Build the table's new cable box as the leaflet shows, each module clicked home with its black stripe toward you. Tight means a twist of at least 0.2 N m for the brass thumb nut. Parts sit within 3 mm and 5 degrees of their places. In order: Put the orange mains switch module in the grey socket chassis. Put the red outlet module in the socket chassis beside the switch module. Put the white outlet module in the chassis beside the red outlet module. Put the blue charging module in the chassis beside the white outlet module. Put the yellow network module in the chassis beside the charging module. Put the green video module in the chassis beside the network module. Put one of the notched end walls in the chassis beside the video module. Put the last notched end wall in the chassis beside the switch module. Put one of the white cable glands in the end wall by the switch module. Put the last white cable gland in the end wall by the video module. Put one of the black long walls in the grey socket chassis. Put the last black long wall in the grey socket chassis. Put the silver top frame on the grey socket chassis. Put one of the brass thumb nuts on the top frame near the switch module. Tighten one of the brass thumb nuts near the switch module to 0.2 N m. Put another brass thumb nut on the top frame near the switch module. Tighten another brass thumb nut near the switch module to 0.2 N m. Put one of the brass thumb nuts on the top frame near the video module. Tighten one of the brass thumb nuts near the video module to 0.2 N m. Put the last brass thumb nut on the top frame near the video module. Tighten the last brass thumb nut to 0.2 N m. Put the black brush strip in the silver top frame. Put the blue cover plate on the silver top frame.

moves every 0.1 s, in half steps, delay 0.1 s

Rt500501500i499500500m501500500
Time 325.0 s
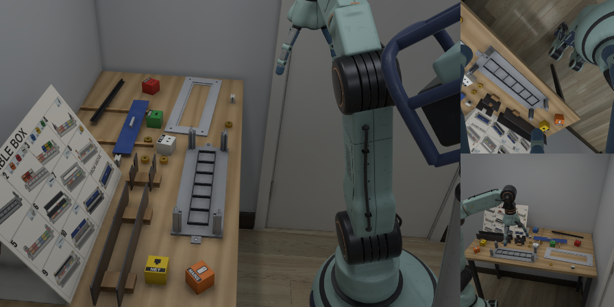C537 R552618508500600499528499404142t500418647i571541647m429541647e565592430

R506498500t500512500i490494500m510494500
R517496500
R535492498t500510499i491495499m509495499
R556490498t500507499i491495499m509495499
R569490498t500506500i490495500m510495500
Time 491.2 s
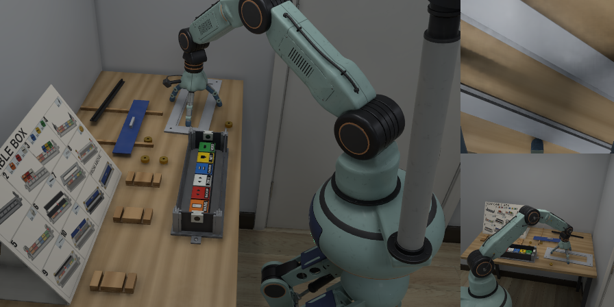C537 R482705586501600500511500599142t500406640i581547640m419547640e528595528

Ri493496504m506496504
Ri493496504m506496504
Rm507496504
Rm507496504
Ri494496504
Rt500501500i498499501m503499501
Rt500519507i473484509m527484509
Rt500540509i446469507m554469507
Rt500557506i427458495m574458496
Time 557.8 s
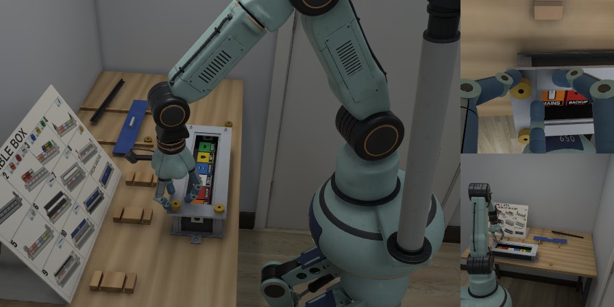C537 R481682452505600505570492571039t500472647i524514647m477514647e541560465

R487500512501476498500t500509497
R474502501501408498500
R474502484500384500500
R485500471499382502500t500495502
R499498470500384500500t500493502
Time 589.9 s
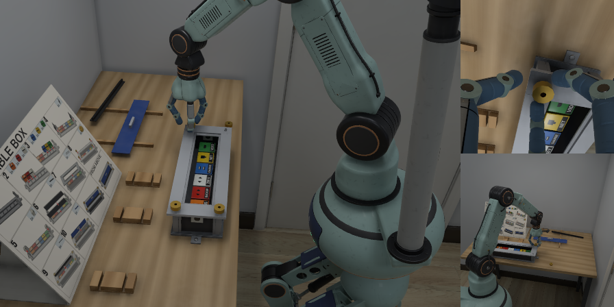C537 R483682531501600500595499470038t500473647i523513647m477513647e539564493

R505498498500408496500
R500500500500388496500
R498500499500384496500
R500500500501382496500
R501498498503384497500
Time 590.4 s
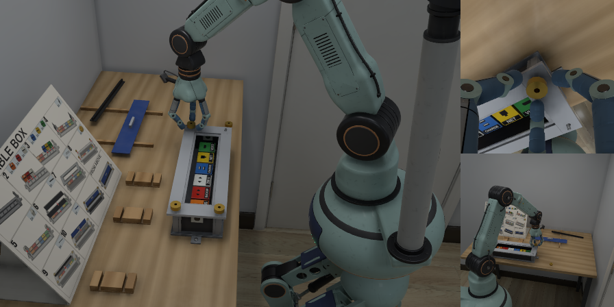C537 R484682531504600503577495564038t500473647i523513647m477513647e539564492

R505498498503384497500
R513498501503384497500
R514500508503382499500
R510500514500384500500
R503500520500382500500
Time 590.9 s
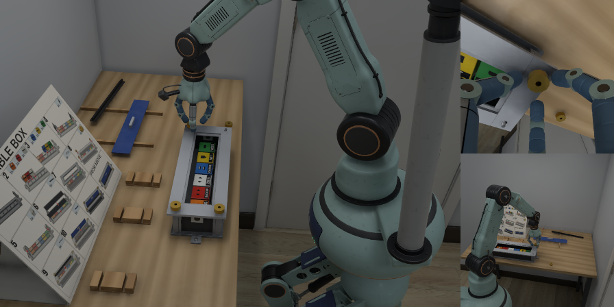C537 R486681532500600507478493597038t500473647i523513647m477513647e542562491

R494500521500384500500
R484500520500384500500
R477500515500384500500
R472500506500382500500
R469502497500382500500
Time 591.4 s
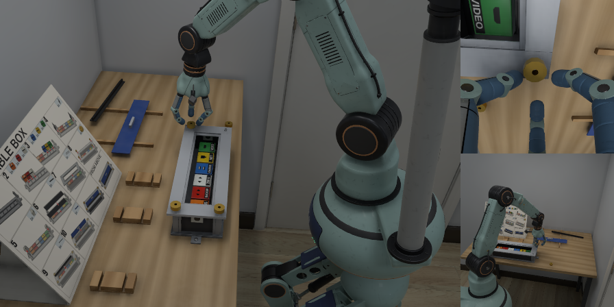C537 R482681536494600502403494525038t500473647i523513647m477513647e540564494

R475500480500382500500
R485500471500398500500
R500500483500480500500
R510500502500568500500
R514502508500610500500
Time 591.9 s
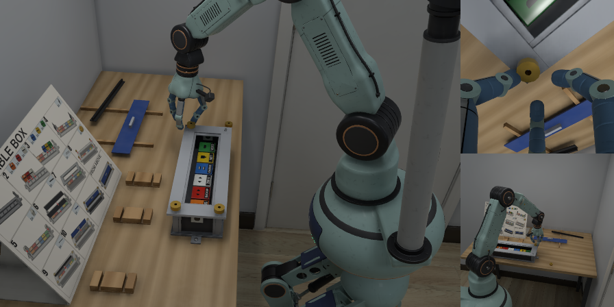C537 R479681533494600499401494486039t500471647i523513647m477513647e539564494

R516500504500618500500t500502500
R513500499500620500500
R509500499500622500500t500504499
R506500500500622500500
R504500501502620501500t500506498
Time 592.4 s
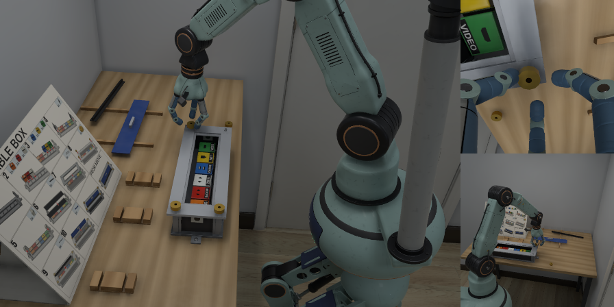C537 R483681534498600505442494581040t500469648i523513647m477513647e540563493

R504500501502620501500t500507498
R504500501501622503500
R505500504501620503500t500508498
R507500505502620501500t500509497
R509500505500620500500t500509497
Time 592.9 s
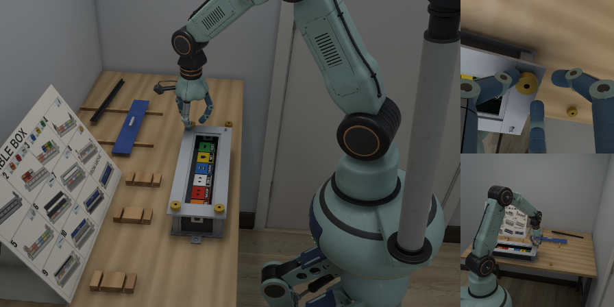C537 R485681534504600506546493589040t500470647i523513647m477513647e539564492

R511500506500620500500t500510497
R513500505500620500500
R517500500501622498500t500510497
R521500495501620498500
R520500493501604498500
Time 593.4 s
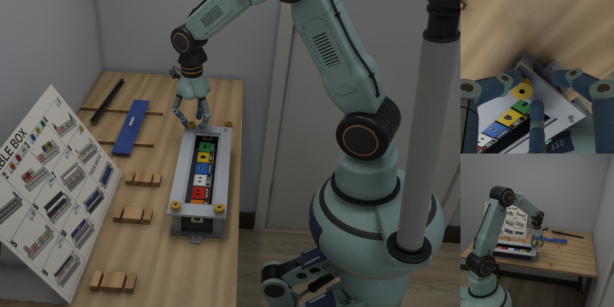C537 R488682533508600499600492499038t500472647i523513647m477513647e539564494

R510500508500522500500t500509497
R493500523500434500500
R478500517501392498500
R470500501501384498500t500499500
R473500488500384500500t500494502
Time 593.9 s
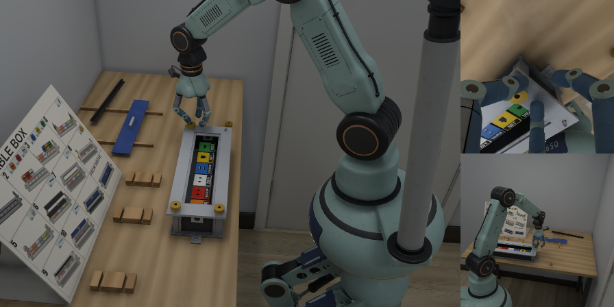C537 R485682536508600503589492545033t500481644i523513647m477513647e537566495

R481500478499382502500t500492503
R493500478499384502500
R505500481500384500500
R515500489500384500500
R517500500500384500500
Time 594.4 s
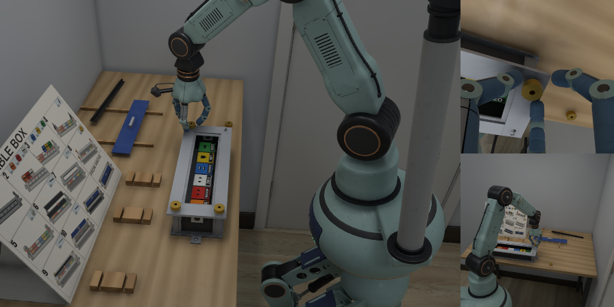C537 R483682531501600507500493600038t500473647i523513647m477513647e540563491

R513500511500382500500
R506500517498384499500
R496500522498384499500
R483500521500382500500
R474500513500382500500
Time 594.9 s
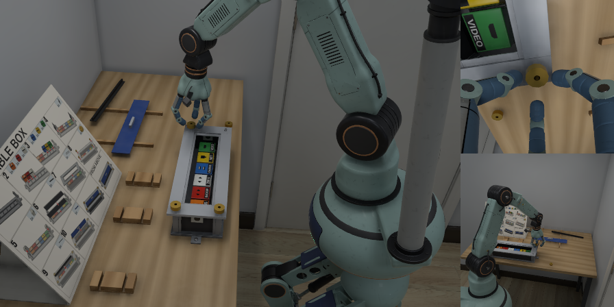C537 R483682535495600503411494545038t500473647i523513647m477513647e541563493

R467500502500384500500
R472500483500384500500
R486500469500400500500
R500500483500480500500
R510500502500568500500t500501499
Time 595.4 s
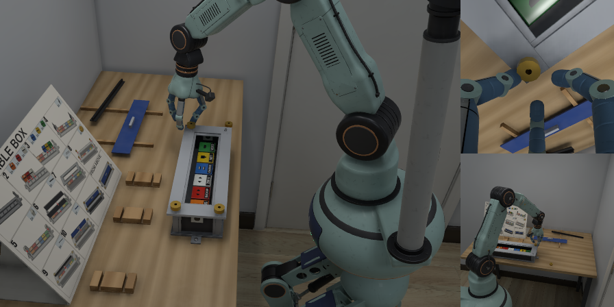C537 R478682532494600498405494468039t500471648i523513647m477513647e538565494

R515502506500610500500
R516500504500618500500t500503499
R513500501500620500500t500504499
R509500499500622500500t500505499
R506500500502620501500
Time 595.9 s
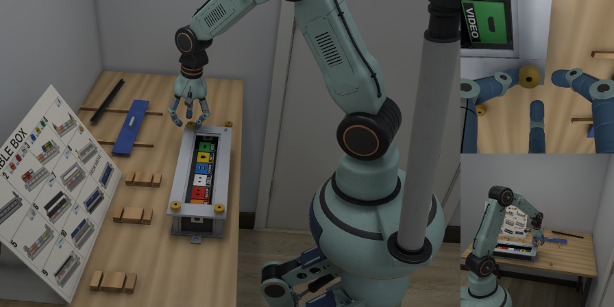C537 R482682534496600504426495567040t500470647i523513647m477513647e540563493

R504500501502620501500t500506498
R504500501502622501500t500507498
R503500503502620501500t500508498
R505500504502620501500
R507500505501620503500t500509497
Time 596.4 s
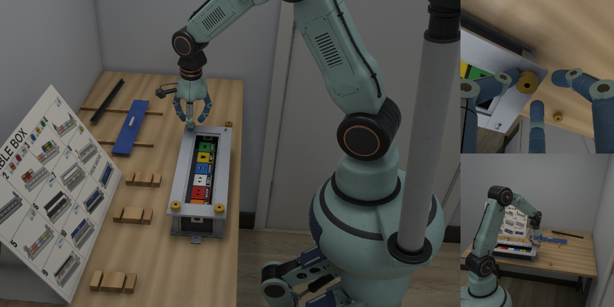C537 R484682534503600507526493596040t500470647i523513647m477513647e539564492

R509500505502620501500t500509497
R511500506500622500500t500510497
R513500505500620500500t500510497
R519500501500620500500
R521500495500620500500
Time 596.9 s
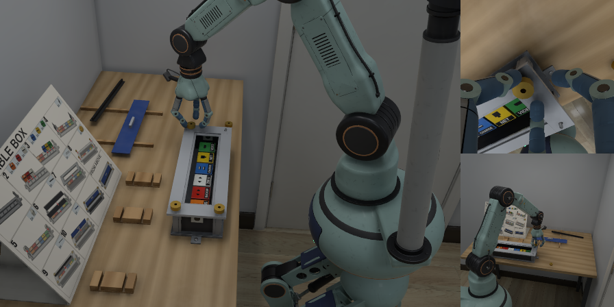C537 R486682534507600502595493531038t500472647i523513647m477513647e538565494

R521500491501612498500t500509497
R516500491501570498500t500509497
hold
Rt500508497
hold
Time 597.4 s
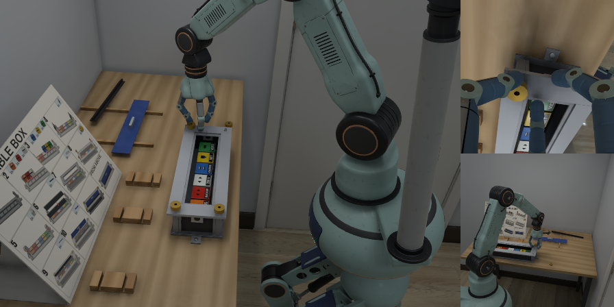C537 R489682533507600498595492469037t500474646i523513647m477513647e540564494

hold
R503500497500502500500
R501500503500484500500t500506498
R494500517500438500500
R484498524500400500500
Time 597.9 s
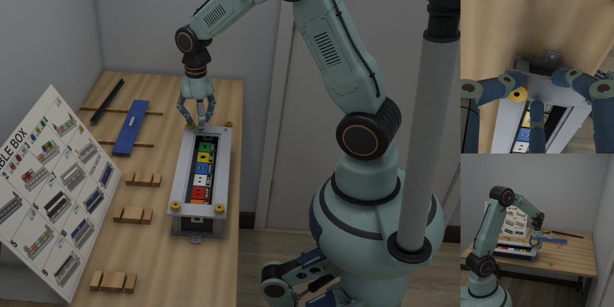C537 R489682534507600499599492489035t500477645i523513647m477513647e539564495

R474498513501386498500t500502499
R469500497500382500500t500497501
R474502484500382500500t500494502
R485500477500382500500
R498498478500382500500t500496501
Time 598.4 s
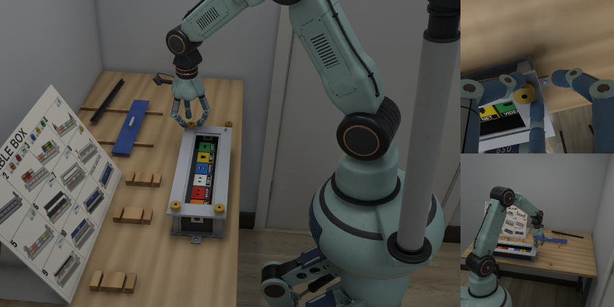C537 R482682534506600505564492576036t500476646i523513647m477513647e537566494

R509500482500384500500
R515500493500384500500
R516500504498384499500
R512500513498384499500
R504500519500382500500
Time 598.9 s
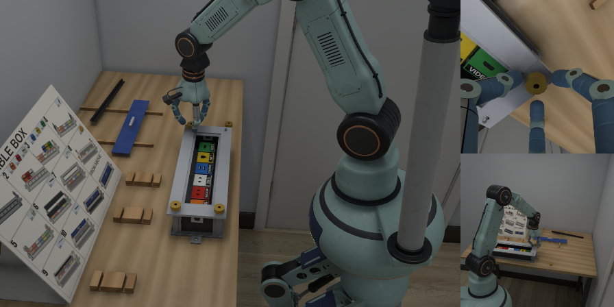C537 R485682532498600506462494592038t500473646i523513647m477513647e541562491

R492500522500382500500
R480500520500384500500
R470500510500382500500
R467500496500382500500
R476500478500384500500
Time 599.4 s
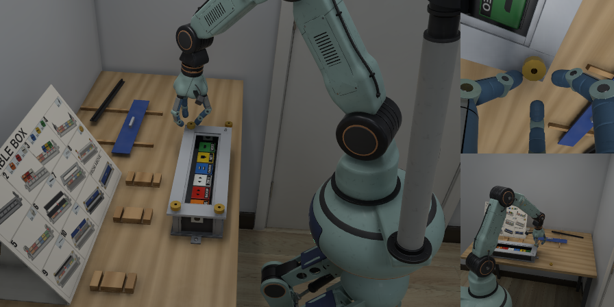C537 R480682536494600500401494508038t500473646i523513647m477513647e540564495

R489500472500418500500
R504500489500508500500
R513500505500584500500t500501500
R517502506500614500500t500502500
R514502503500620500500t500503500
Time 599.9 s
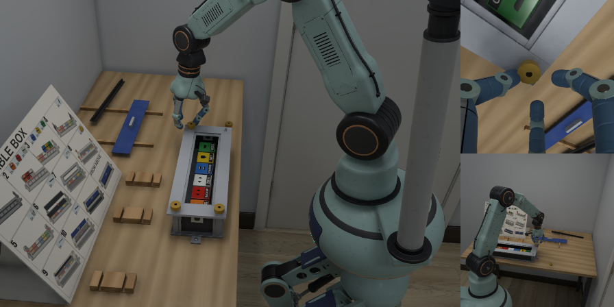C537 R480682534494600501401494513039t500471647i523513647m477513647e539564494

R511500500500620500500
R507500498500620500500t500504499
R504502500500620500500
R504502501502622501500t500506498
R503500503502622501500t500507498
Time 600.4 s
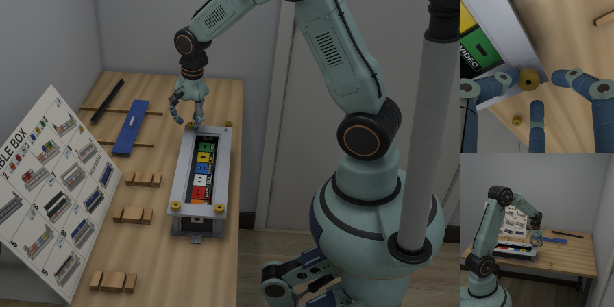C537 R483682534499600506457494590040t500470648i523513647m477513647e540563493

R505500504502620501500
R505500504502620501500t500508498
R507500505502620501500t500509498
R509500505502620501500t500509497
R511500504502620501500t500509497
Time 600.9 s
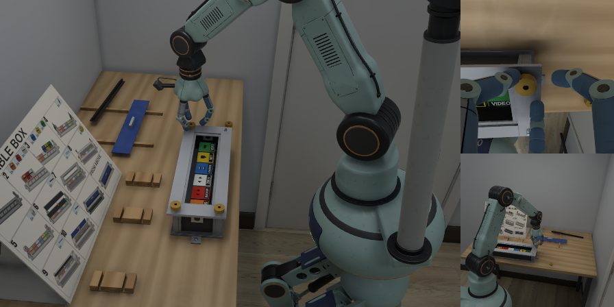C537 R485682534506600505560493579039t500470648i523513647m477513647e538564493

R516500504502620501500t500510497
R520500499500620500500t500509497
R522500493500620500500t500509497
R516500497501582498500t500509497
R505500515501496498500t500509497
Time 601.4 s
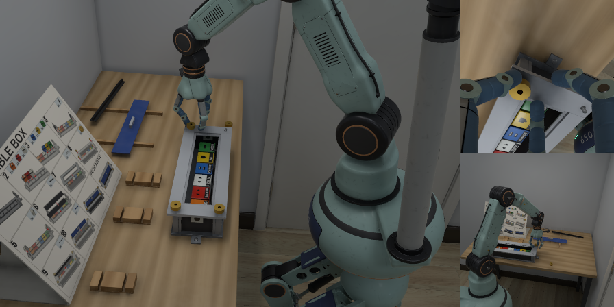C537 R489682533508600499598492481037t500473646i523513647m477513647e539564494

R491500524500424500500t500508497
R477500515500396500500t500504498
R470500501500390500500t500497501
R474500490500388500500t500493503
R479500483500388500500
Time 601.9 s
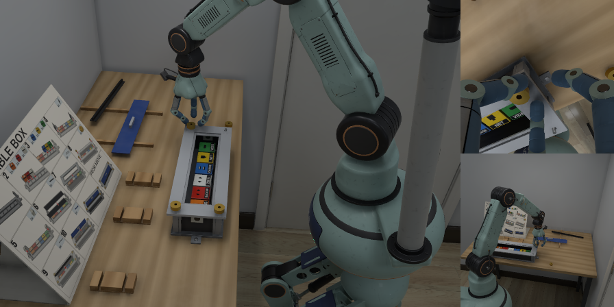C537 R483682536506600504576492564035t500477645i523513647m477513647e537566494

R488500481500390500500
R496500481500390500500
R505500482500388500500t500499500
R509500486500388500500
R513500494500390500500
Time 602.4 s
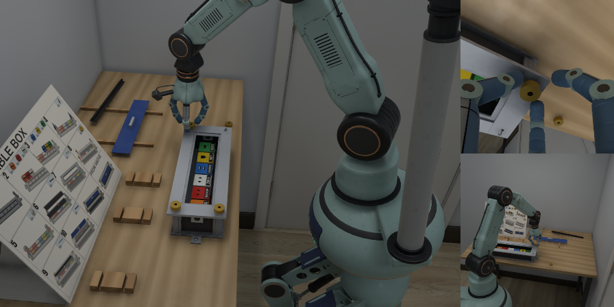C537 R482682531500600507483493598037t500473647i523513647m477513647e539563491

R513500501498388499500
R508500507498390499500
R504500512500390500500
R497500514500390500500
R489500513500390500500
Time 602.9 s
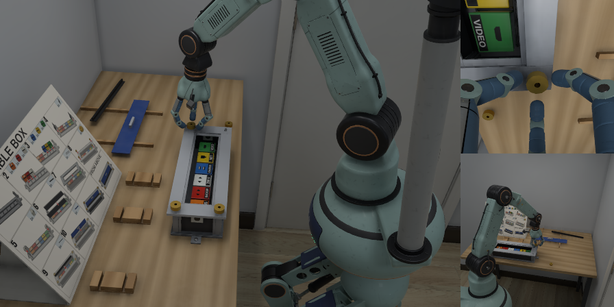C537 R484682532494600503411494545038t500473647i523513647m477513647e541562492

R484500509500388500500
R480500503500388500500
R477500493500388500500
R478500485500390500500
R481500476500388500500
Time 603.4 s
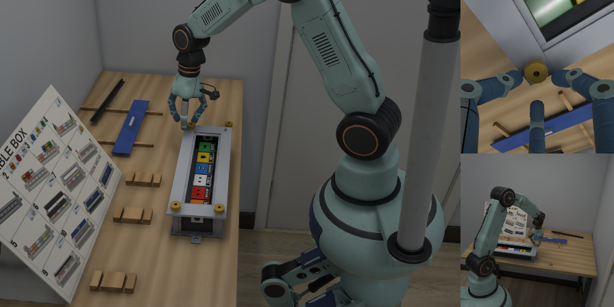C537 R479682533495600496417493445038t500473647i523513647m477513647e538565495

R492500471500388500500
R509500469500388500500
R521500478500424500500
R513500499500512500500
R507500511500586500500
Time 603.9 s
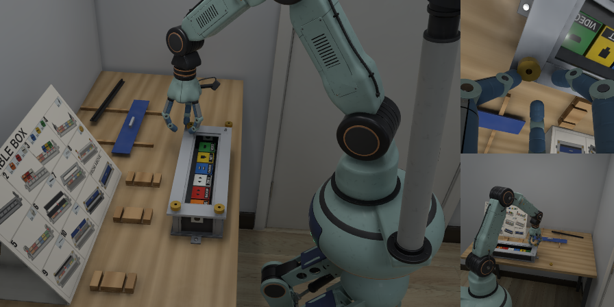C537 R479682527499600493476493403039t500471647i523513647m477513647e537565493

R507500511500614500500
R506500507500620500500t500503499
R503502503498620499500t500505499
R499502504500622500500t500507498
R496500509500622500500t500508498
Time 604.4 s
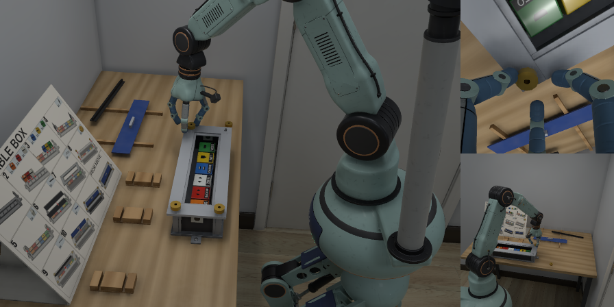C537 R480682530495600498403494475041t500468648i523513647m477513647e539564493

R496500511499620502500t500509498
R499500515499622502500t500510497
R501500513500620500500t500511497
R503500514502620501500t500511497
R506500513502620501500t500512497
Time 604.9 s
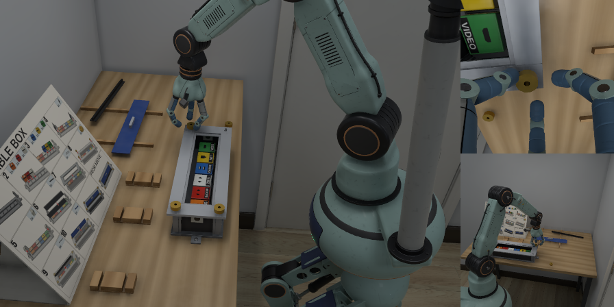C537 R482682533497600504426495567040t500469648i523513647m477513647e539564493

R507500509501622503500t500512496
R508500507501620503500t500513496
R507498505502620501500
R505498504502622501500t500513496
R506500502502624501500
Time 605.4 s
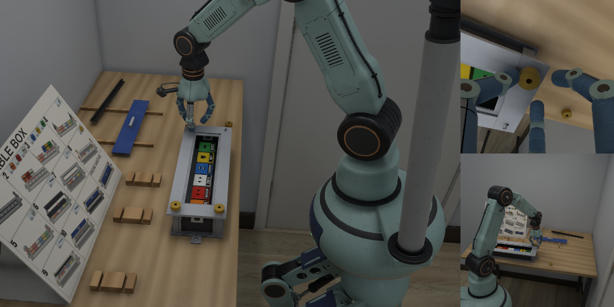C537 R486682533504600505536493593039t500470647i523513647m477513647e539564492

R509500499504622501500t500514496
R509500499504622501500t500514495
R504500501502604501500t500515495
R505502504500560500500
R506500507t500516495
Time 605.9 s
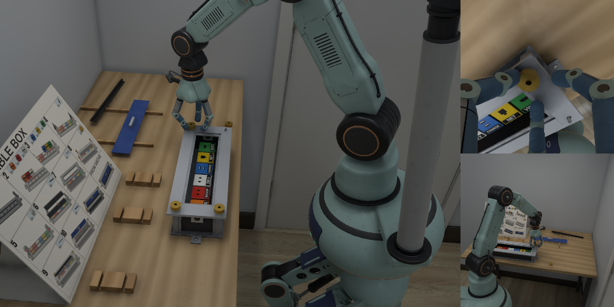C537 R487682531507600501595492530039t500471647i523513647m477513647e539564492

Rt500516494
hold
R501500509499498502500
R488502504497484507500t500517494
R480504501498470512500t500516494
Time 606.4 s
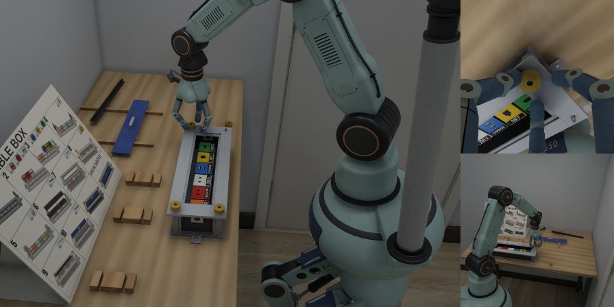C537 R486682530506600501594494533037t500474646i523513647m477513647e539564493

R487502501499462508500
R497498503499466504500t500506497
R501498503499482502500t500503499
R501498503t500500499
Rt500499500
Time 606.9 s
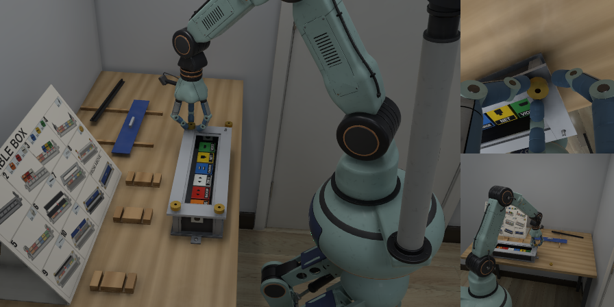C537 R484683530501600500583499556032t500482643i523513647m477513647e539564493

Rt500497501
Rt500496502
Rt500500502i496498500m504498500
Rt500501502i495497500m505497500
Rt500502501i495497500m505497500
Rt500503501i495497500m505497500
Rt500504501i495497500m505497500
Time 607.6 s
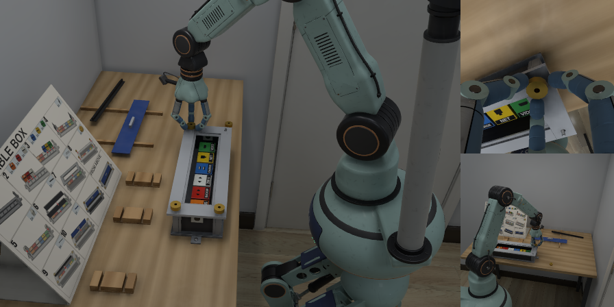C537 R484683531501600500583499555025t500481646i518510647m481511647e539564493

Rt500502500i495497500m505497500
Rt500502499i499499499m502499499
Rt500515492i482490489m519489488
Rt500531480i464480470m537479469
Rt500542466i455474448m546474447
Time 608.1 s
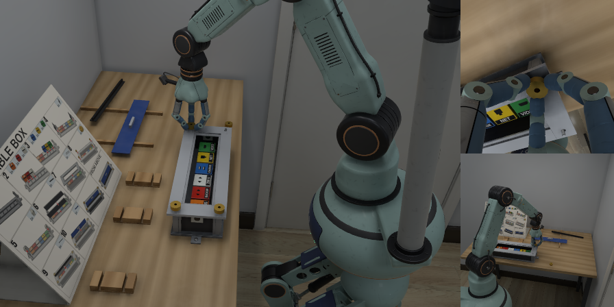C537 R484683530501600500583499555017t500484646i514509646m486509646e539564493

Rm545473448
Rt500540468i457474451m541471451
Rt500535474i461476460m537473461
Rt500531480i465478469m532475470
hold
Rm532474469
hold
R500498500500504500500
R500498500500510500500
R498498499500514500500t500535475i462476462m535472463
R498498499500516500500t500538471i459475456m538470457
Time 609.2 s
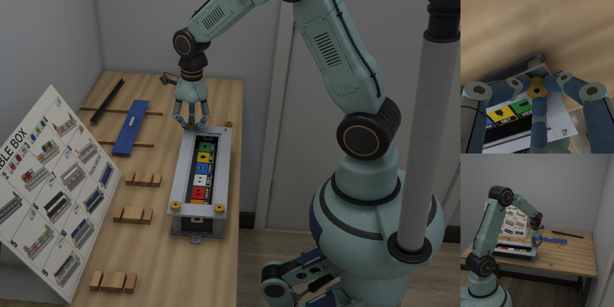C537 R484683530501600500586499551016t500484646i514508646m488510646e539564493

R498498499500516500500t500541466i456474449m540469450
R498498499500516500500
R497498501500516500500m539468451
R499498502500516500500t500540467i456475450
R499498502500516500500
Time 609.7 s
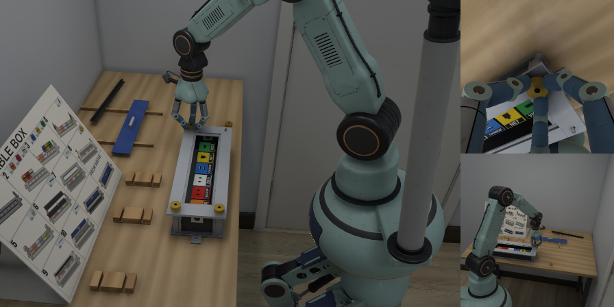C537 R484683530501600500592499539016t500484646i515507646m489511645e539564493

R497498501500516500500
R497498501500514500500
R497498501500514500500t501540467i455476450m537466451
R497498501500516500500
R499498502500518500500
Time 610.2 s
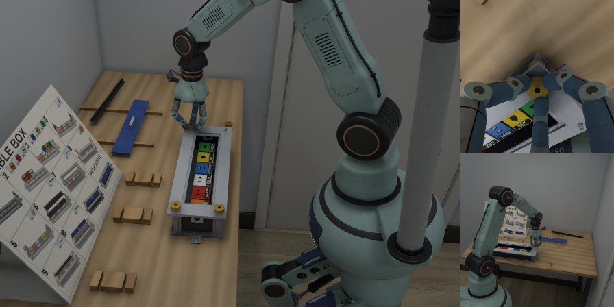C537 R484683530501600499596499528016t500484646i515507646m490511645e539564493

R499498502500516500500
R497498501501516498500
R497498501501516498500t501541467i455477451m536465452
R499498502502516501500
R499498502502516501500
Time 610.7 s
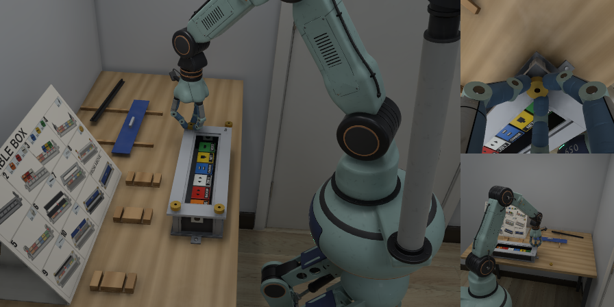C537 R484683530501600500599499514016t500484646i515507646m490511645e539564493

R499498502500516500500t501541467i455478451
R499498502500516500500t501541467m535464452
R499498502500518500500t501541466
R499498502500518500500t501541467
R499498502500516500500t501541467
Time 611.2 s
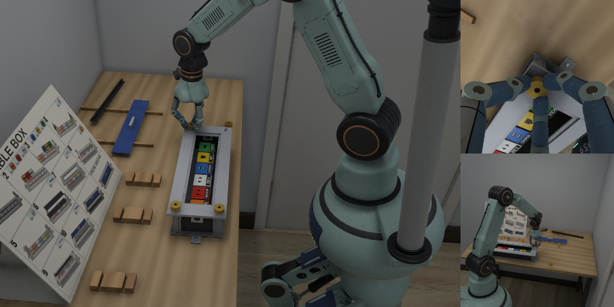C537 R484683530501600500600499499016t500484646i515507646m490511645e539564493

R499498502500516500500t502541467i455479452m535463452
R499498502500516500500t502541467
R499498502500514500500t502541467
Rt502541467
Rt502541467m534462452
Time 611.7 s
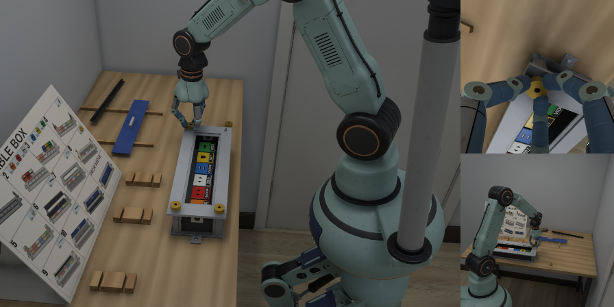C537 R484683530501600500599499489016t500484646i515507646m490511645e539564493

Rt502541466i454479452
Rt502541466
R499498502500506500500t502541466i454480452
R499498502500510500500t502541466
R499498502500512500500t502541466
